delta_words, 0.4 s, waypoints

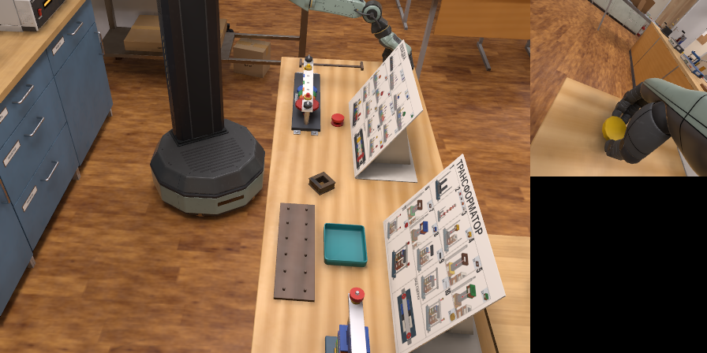R 531 1028 1802, 0 100 0, 92 0 -40, 41, tips 19 26 149, 31 86 150, 8 86 150, -13 49 78. Base. Camera 1053, 1 66 75, 100 -2 0

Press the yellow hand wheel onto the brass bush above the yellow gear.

R left 16 up 22 near 4 cw 1 close 16t503528493i499485497m500486496r500500496 B500500500
